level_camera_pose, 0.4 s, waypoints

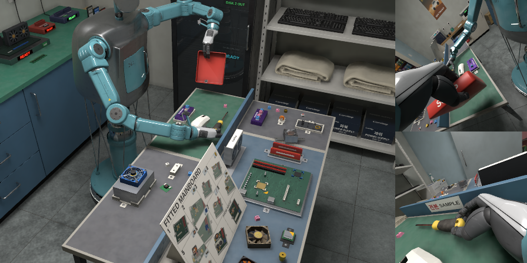R 94 1124 1597, 37 44 82, 91 1 -42, 20, tips 15 27 125, 21 61 125, 4 63 125. L 59 937 2029, -2 100 -6, 21 6 98, 0, tips 15 -36 123, 21 -51 125, 4 -51 125. Base. Camera 1987, 1 58 82, 100 -1 0
R523781649537544582591501458020t500500500i500500500m500500500 L515734757498600494521506598000t500500500i500500500m500500500 B500500500

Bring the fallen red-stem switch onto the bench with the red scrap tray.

R523781649537544582591501458027t500497500i500505500m500503500 L517742751502600506529493595000t502477490i499508497m501508496
